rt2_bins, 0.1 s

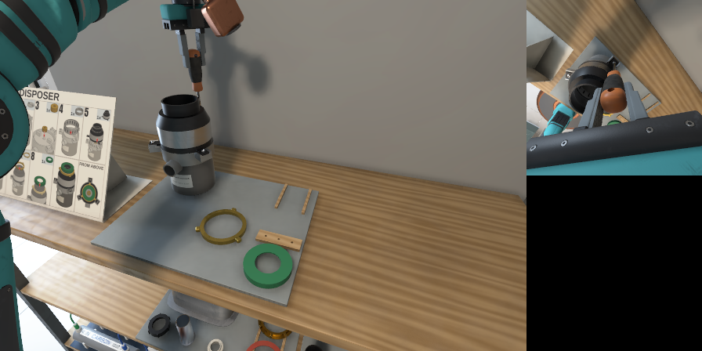R 789 39 328, 0 0 -100, 82 -57 0, 31. Base. Camera 146 -328 461, 80 23 -55, 28 -96 0

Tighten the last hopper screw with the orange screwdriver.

0 128 128 130 128 128 128 205 128 128 128
